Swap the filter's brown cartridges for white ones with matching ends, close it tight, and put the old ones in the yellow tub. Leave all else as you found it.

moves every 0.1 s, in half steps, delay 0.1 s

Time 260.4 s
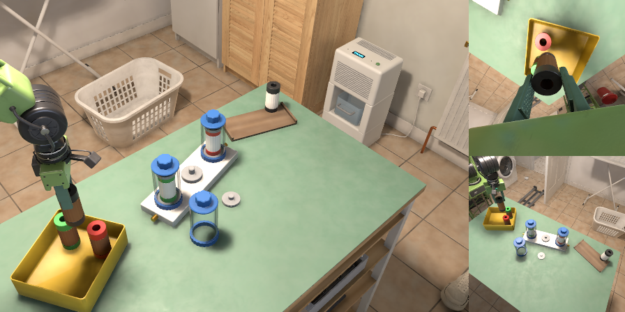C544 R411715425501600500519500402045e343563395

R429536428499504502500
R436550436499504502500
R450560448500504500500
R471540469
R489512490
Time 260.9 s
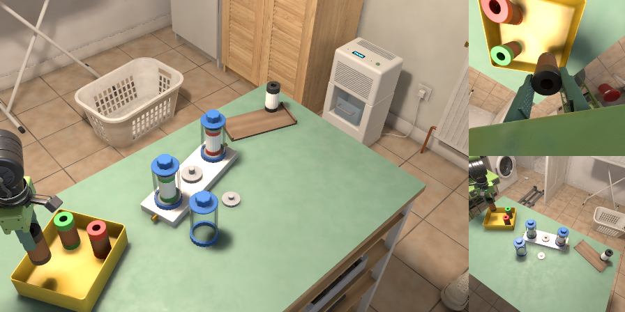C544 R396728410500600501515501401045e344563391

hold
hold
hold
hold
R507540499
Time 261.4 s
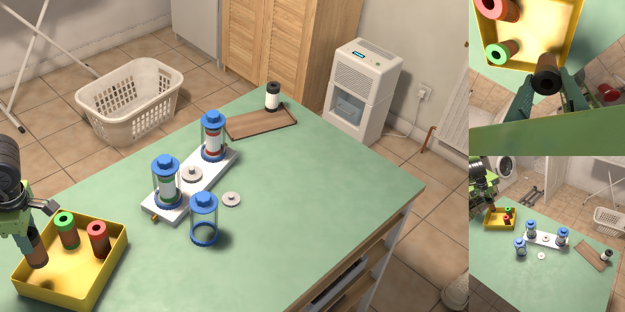C544 R396728410500600500515500401045e344563391

R513580497
R514586498
R506566496
R504548497
R504536500
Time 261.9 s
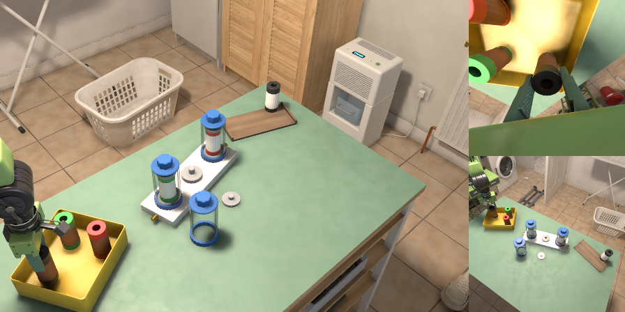C544 R398747410500600500515500401045e364574397

R498516499
hold
hold
hold
R500502500500500500515
hold
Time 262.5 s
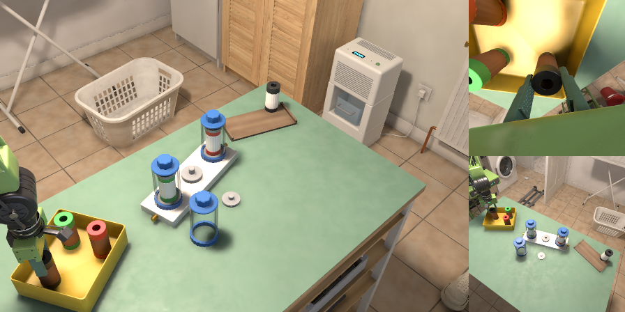C544 R398749410500600500515500401046e366575398

hold
hold
hold
hold
R502454501499500497500
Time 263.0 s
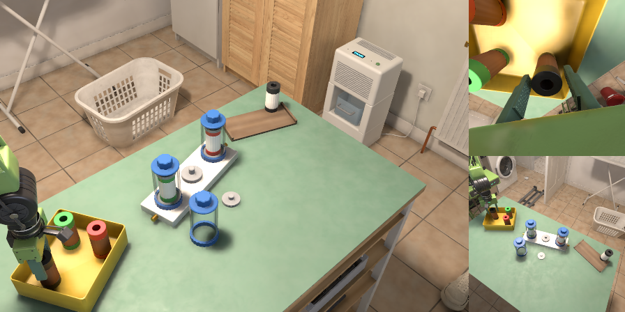C544 R398749410500600500515500401060e366575398

R504406502501502494508
R500388500505502487500
R508394502507502481500
R508394502507504477500
R505390503508504475500
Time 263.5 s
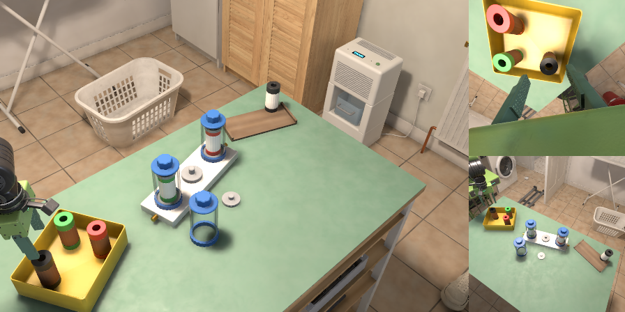C544 R400721410515599504513502401068e335559387

R510394507510504476500
R517396511509504478500
R529402528507502477500
R542414546508498479500
R555438564508496484500
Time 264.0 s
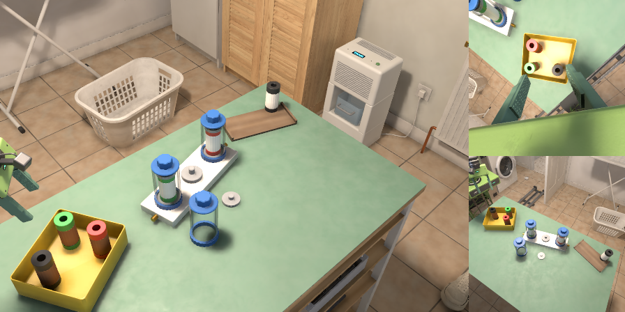C544 R406693416536593512513508401068e309551379

R565460575506496487500
R569476584504496488500
R569482584505496491500
R569486584505494491500
R569488586505494491500
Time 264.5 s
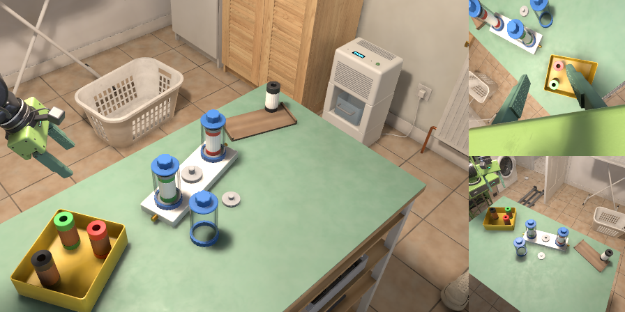C544 R425685438544588517517510402068e319554388

R567484585505494491500
R569484584505494491500
R570486583505494491500
R569488584505494491500
R569492584505494491500
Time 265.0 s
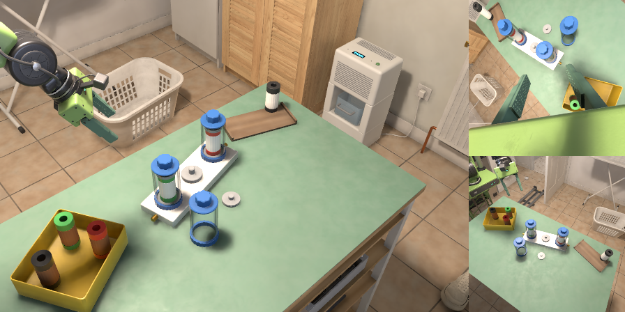C544 R444681462549584523524512404068e332560399

R571496585505496491500
R569502584504496488500
R569508584504494488500
R569514584504494488500
R570520583504496488500
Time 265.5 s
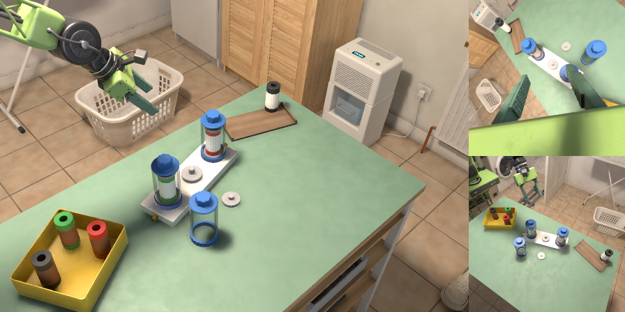C544 R463682485555579527529512405068e347569414

R569528582504496488500
R568532579504496488500
R566538578505496487500
R564542577503496486500
R566542578502496487500
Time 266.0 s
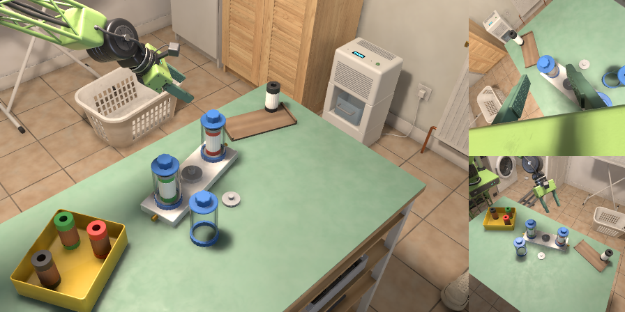C544 R481691507563572531534511407068e363584430

R567542576504496488500
R565542575505496487500
R565542575503496486500
R566542578502496487500
R567542576502496487500
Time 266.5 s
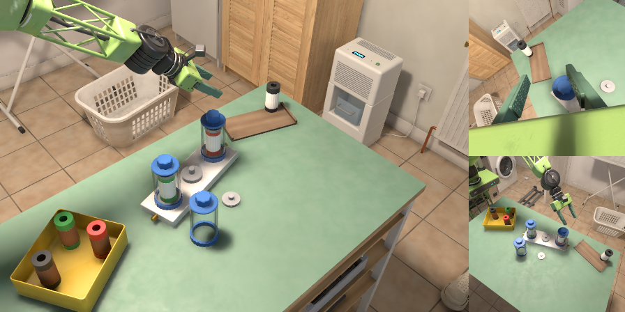C544 R501704531569563535539509408068e378602445

R567542576502496487500
R566542578503496486500
R566542578503498486500
R566542578502498487500
R568542579502496487500
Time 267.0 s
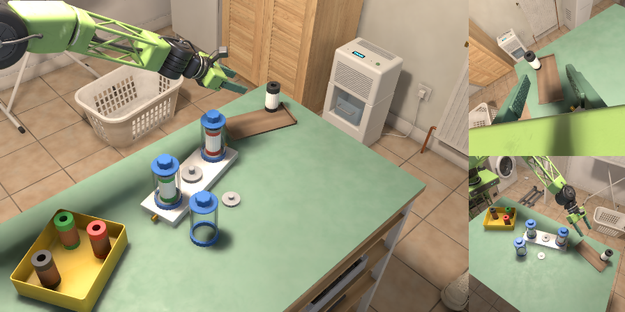C544 R516714550575555538542506409068e390626460

R569542577503496486500
R567542576503498486500
R564540577502498487500
R560540573502498487500
R559536565502498487500
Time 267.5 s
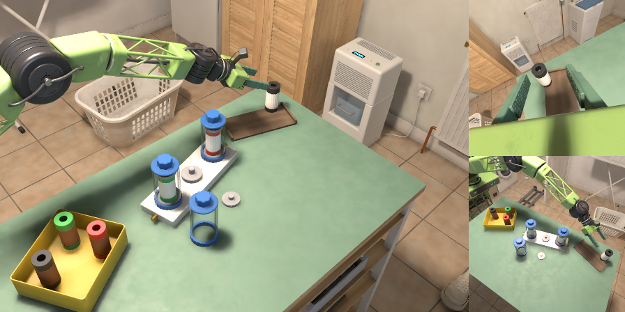C544 R533725570579546540544502410068e401659473

R550530557503498490500
R542526546502498492500
R537518539502498492500
R532520534502498492500
R520516519
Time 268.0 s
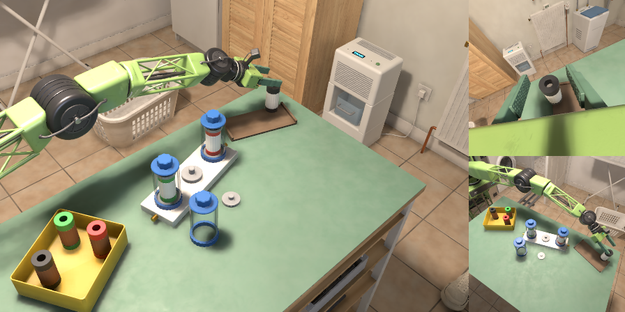C544 R544732583581540542546500411068e406691480

R508504506
hold
hold
hold
hold
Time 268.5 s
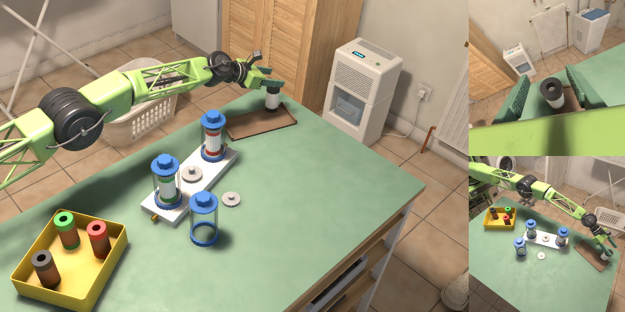C544 R545732583582539542546500411068e407695481

R502522501
R502544501
R502556501
R503552499
R503550499
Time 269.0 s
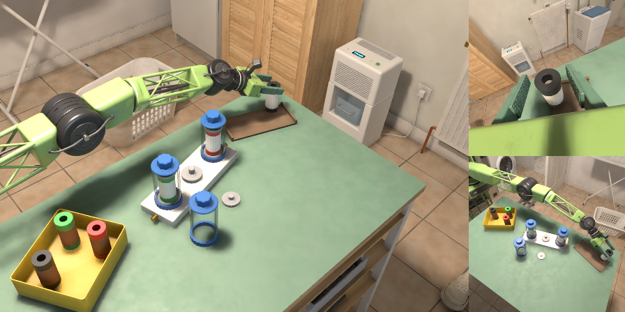C544 R545743584582539542546500411068e408702481

R502550501
R500530500
hold
hold
R500500500500500500460
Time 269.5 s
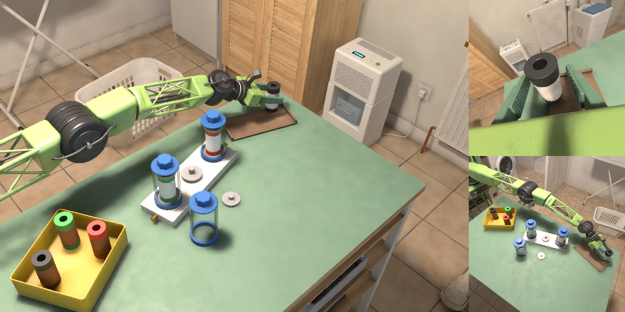C544 R545749584582539542546500411068e408706481

R500502500500500500460
R500500500500500500460
R500500500500500500460
R500500500500500500460
R500500500500500500490
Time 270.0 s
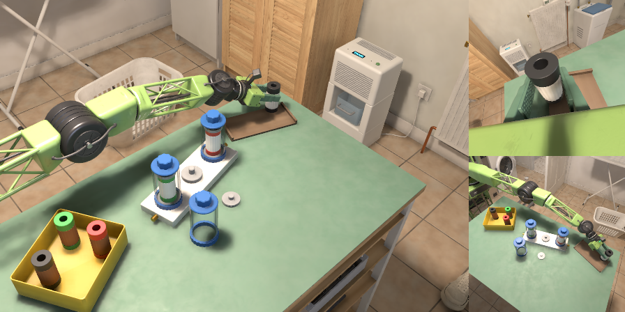C544 R545749584582539542546500411044e408706481

R500500500500500500490
R500500500500500500490
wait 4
R497456496500504500500
R494416490501506503500
R485418477501508503500
R479458467498510504500
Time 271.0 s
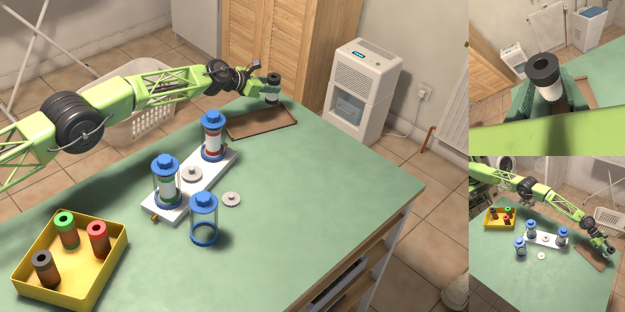C544 R544736581583539539542501409044e406692481

R475472465497512501500
R471466461499512502500
R464462448498514504500
R456456433498518504500
R448448425496522503500
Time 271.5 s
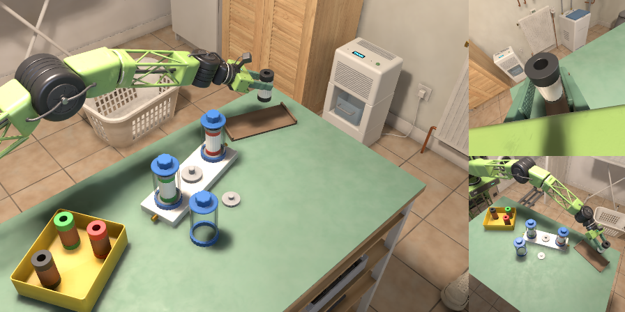C544 R535727568587541528531500405044e399663477

R444450420496522504500
R443450418496522504500
R446446417496524503500
R446448417496524503500
R444448416496524503500
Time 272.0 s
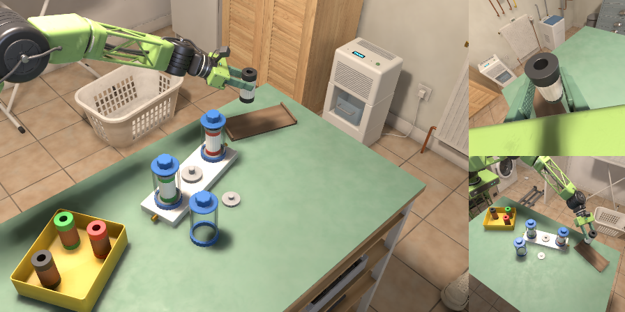C544 R520712546590543509511498401044e387633469

R444448416497524501500
R445450418497524501500
R445448418496524503500
R443446418496526503500
R442448419497526501500
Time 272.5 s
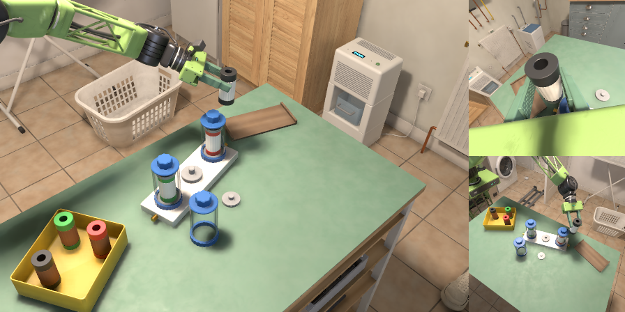C544 R504697523590543489489496401044e375612460

R442448419497524501500
R443448418497524501500
R441450417498524499500
R444478420496526498500
R445514423498530499500
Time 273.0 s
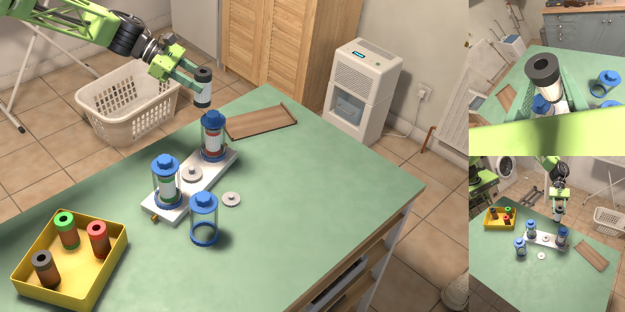C544 R488685500586541469468495405044e364597452

R463560445499526497500
R483590471500520496500
R496608491501516498500
R497612496503512499500
R497608496504510497500
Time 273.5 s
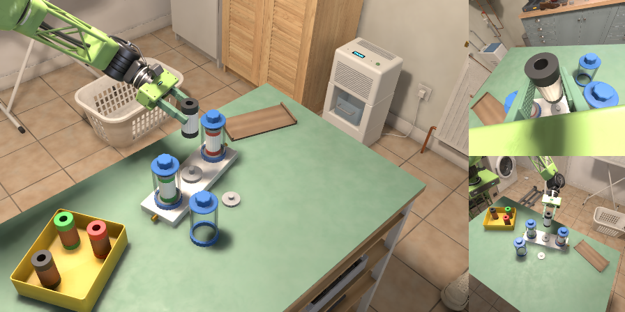C544 R482708492580540455452498413044e370607459

R499608497502510496500
R501600498501508498500
R498584499501506498500
R498552499
R500522500
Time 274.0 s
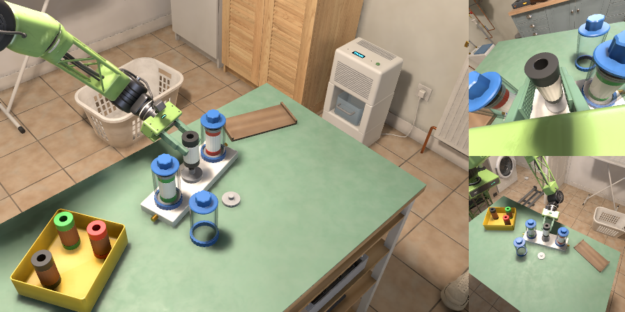C544 R482732492578538450446500416044e379622468

hold
hold
R499512502499500502500
R498522504
R499526502
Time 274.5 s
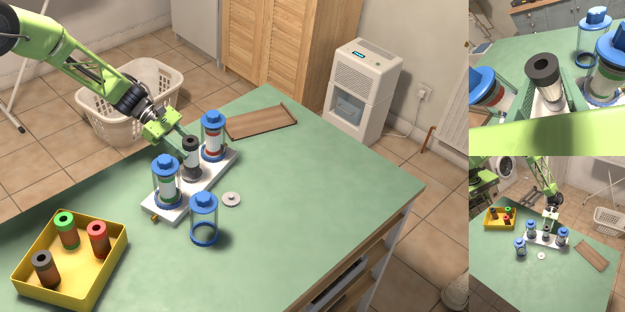C544 R482735492577539450446499416044e379624469

R500522500
R500520500
R500522500
R500514500
hold
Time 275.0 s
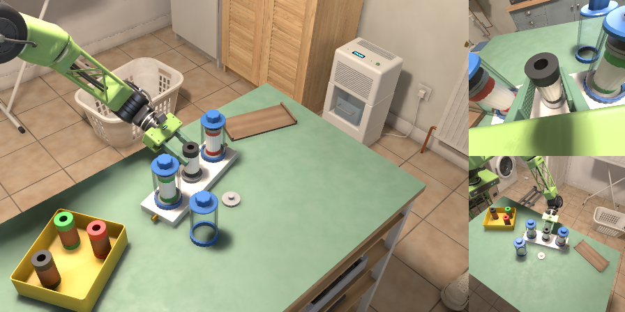C544 R482740492578538450446499416044e381627471

R500502500501500503500
hold
hold
R500502500500500500518
hold
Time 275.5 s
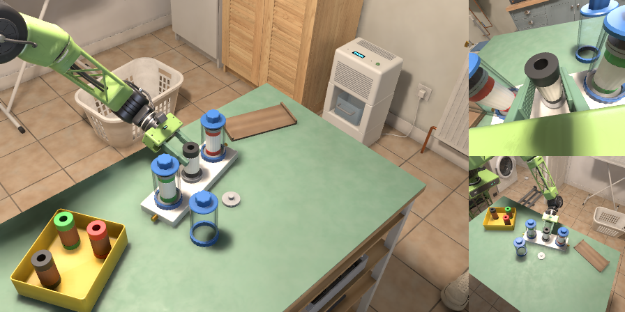C544 R482740492578539450446499416047e381627471

hold
hold
hold
hold
R466478523
R435454541498500504472
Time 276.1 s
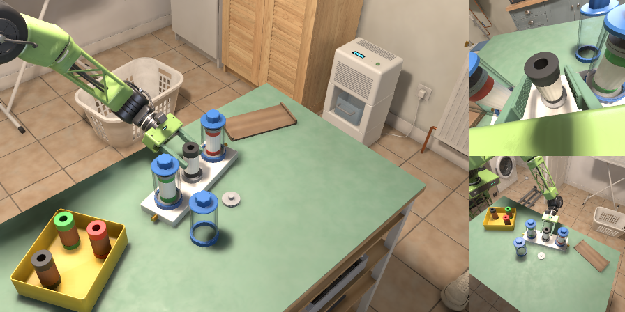C544 R482740492577539450446499416062e379626471

R438426538491496513500
R471416517486494524500
R503424495486494536500
R526444480491494545500
R551478465502498550500
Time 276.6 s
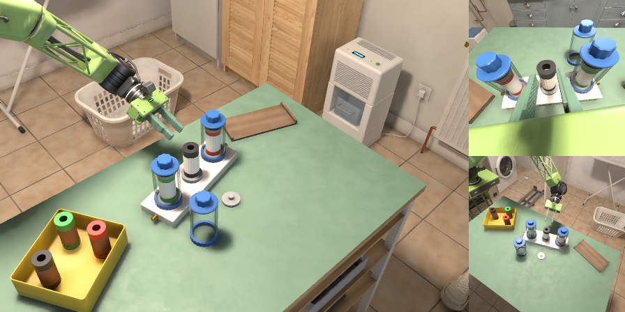C544 R474720496568553449454477414034e371611465

R566506457511502553500
R575522453519502552500
R576526451524500550500
R580526453528494546500
R581530456535488542500
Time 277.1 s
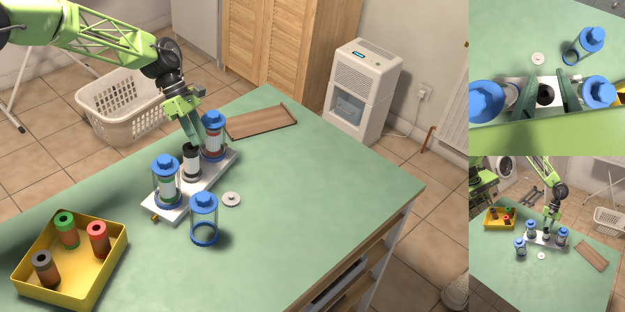C544 R491724485537584460465472411034e390616448

R571540462535480538500
R558552469532472534500
R540574482526462533500
R520594492520452530500
R503608499514452525500
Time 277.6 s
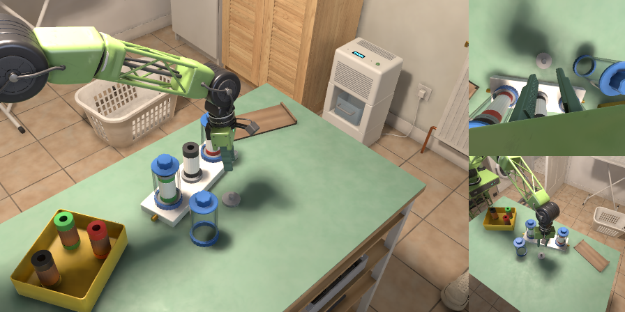C544 R507738477511599491497491400034e409629434

R496610503511458519500
R496580500508470511500
R498536499
hold
hold
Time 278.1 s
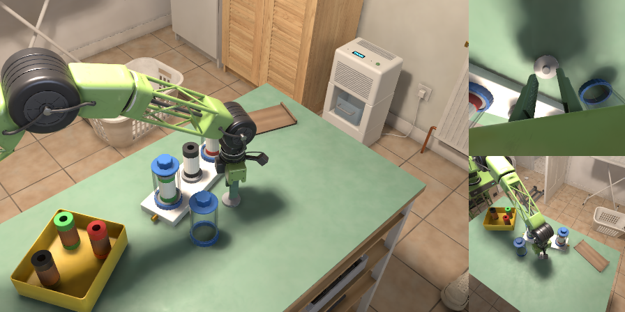C544 R507758477500600500525500403034e416639434

R499506502
R499532502
R499556502
R500544500
R500512500
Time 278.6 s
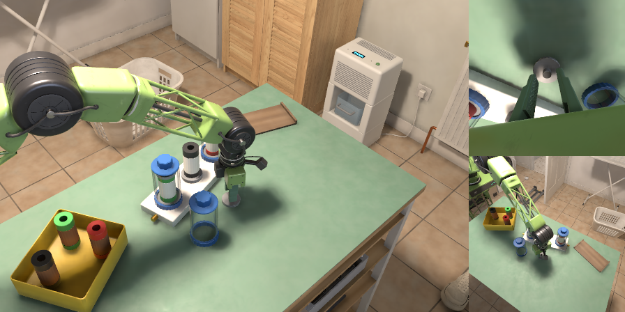C544 R507766478500600500525500403034e418643435

R500500500500500500490
R502502501500500500466
hold
hold
R500502500
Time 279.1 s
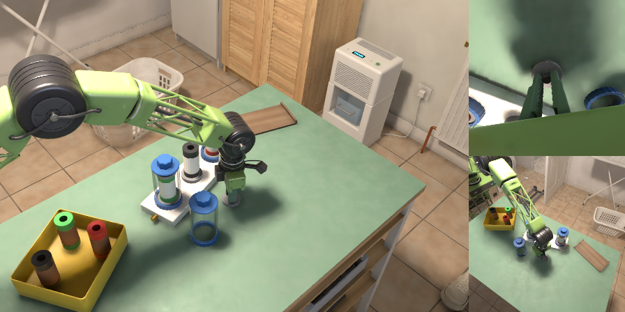C544 R507766478500600500525500403015e418643435

hold
hold
hold
R500458500500498500500
R500416500500496500500
R498398499
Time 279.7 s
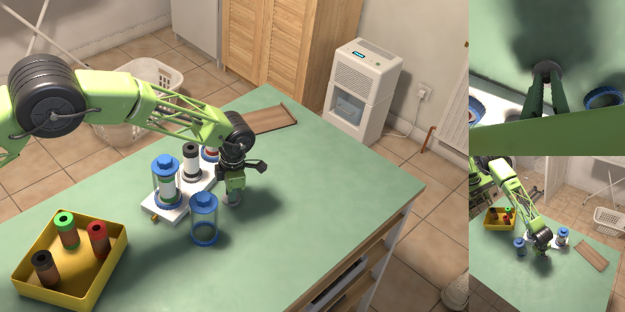C544 R507760478500600500526500403015e415638434

R497408501
R487410507
R475408514500496500500
R458424526500494500500
R442442536500494500500
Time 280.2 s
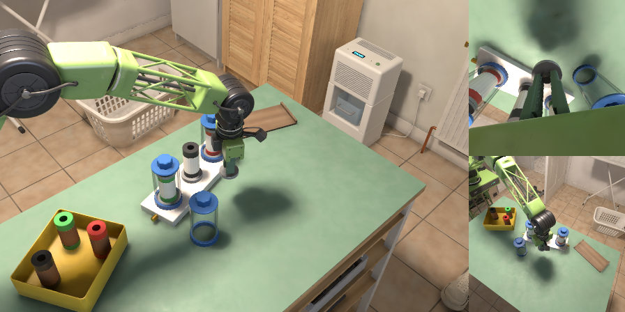C544 R503734480500600500528500404015e406624433

R427458542499492502500
R421470545499490502500
R420478547500492500500
R424482544500494500500
R453488526
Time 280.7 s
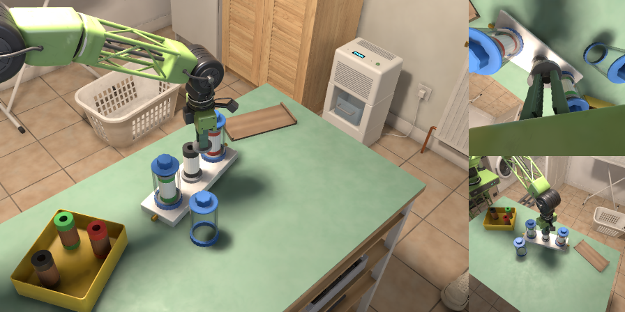C544 R482724492501600500535500406015e392611438

R485496508
hold
hold
R496512498507500486500
R493524496512500472500
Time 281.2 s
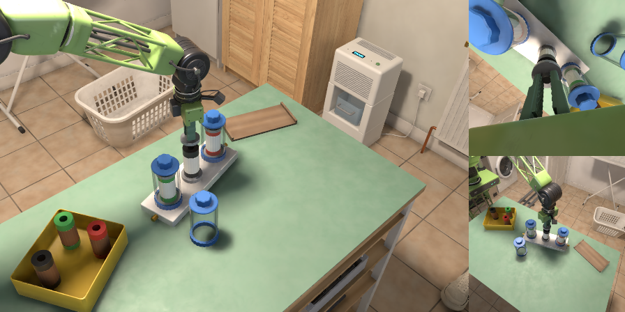C544 R478724494502600500536500407015e389608438

R493524496510500471500
R500524500507500481500
R507516504505500491500
R512504504501500498500
R507504504495500509500
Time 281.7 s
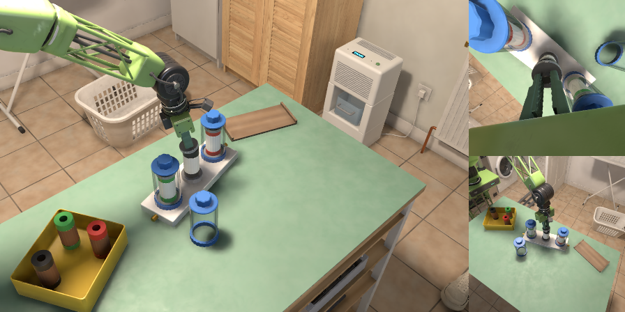C544 R478730494519598508536500407015e386604437

R502508501492500521500
R498510499489500526500
R496508498490500524500
R498504499495500515500
R500500500
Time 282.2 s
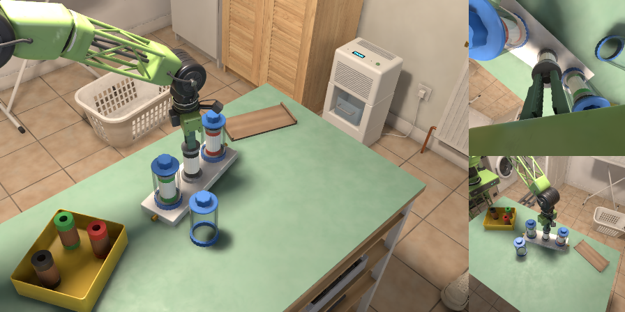C544 R478731494501600500536500407015e393613440

hold
hold
hold
R500500500500500500515
hold
